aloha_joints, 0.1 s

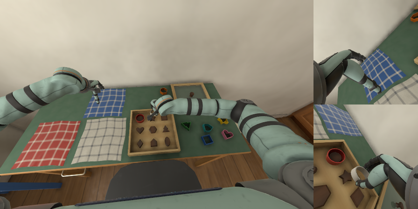R joints 56 35 -71 109 51 -87 95, 449 -28 885, 1 0 -100, 95 30 1, 33, tips 13 14 105, 18 59 105, 3 60 105. L joints 49 67 -45 116 73 -87 84, 501 252 998, 0 0 -100, -100 0 0, 81, tips 13 10 103, 18 -89 104, 3 -90 105. Torso joints 303. Base. Head -5 50. Camera 104 -6 1423, 59 -6 -81, -9 -100 1
[0.857, 1.169, -0.792, 2.023, 1.273, -1.514, 1.463, 1.00, 0.013, 0.010, 0.103, 0.018, -0.089, 0.104, 0.003, -0.090, 0.105, 0.984, 0.616, -1.234, 1.898, 0.883, -1.524, 1.661, 0.40, 0.013, 0.014, 0.105, 0.018, 0.059, 0.105, 0.003, 0.060, 0.105, 0.303, 0.000, 0.000, 0.000, -0.088, 0.872]

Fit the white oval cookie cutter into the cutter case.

[0.858, 1.168, -0.792, 2.023, 1.273, -1.515, 1.463, 1.00, 0.013, 0.010, 0.103, 0.018, -0.089, 0.104, 0.003, -0.090, 0.105, 0.977, 0.681, -1.252, 1.962, 0.885, -1.413, 1.518, 0.22, 0.014, 0.027, 0.103, 0.018, 0.051, 0.103, 0.003, 0.054, 0.104, 0.303, 0.000, 0.000, 0.000, -0.088, 0.871]
